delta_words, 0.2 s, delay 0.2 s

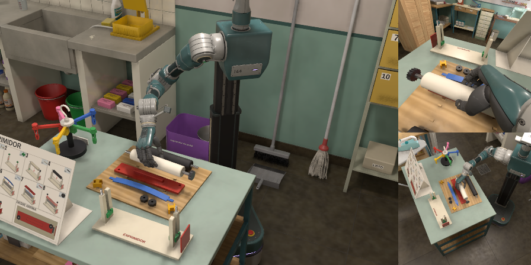R -145 1067 1402, 41 88 -23, -44 -3 -90, 38, tips 16 21 124, 20 73 125, 3 74 125, -12 74 122, -28 74 109. Base. Camera 1171, 1 55 83, 100 -2 0

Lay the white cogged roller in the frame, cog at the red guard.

R left 6 up 43 near 91 tipnear 2 ccw 1 tipleft 1 close 15t503537486i500479494m501489497r500495499l500499500 B500500500
